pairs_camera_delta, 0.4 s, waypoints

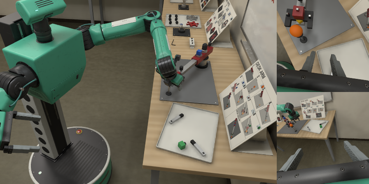R -326 131 771, 85 17 50, 25 70 -67, 110. L 199 -30 1275, 35 45 82, 70 45 -55, 40. Base. Camera 938, 1 -78 -63

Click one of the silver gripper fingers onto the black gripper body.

R: position x=+0 y=+0 z=+0 | L: position x=-14 y=+88 z=-45 rotation rx=-2.0 ry=+2.0 rz=+3.7 | base forward=+0 left=+0 turn_left=+0.0
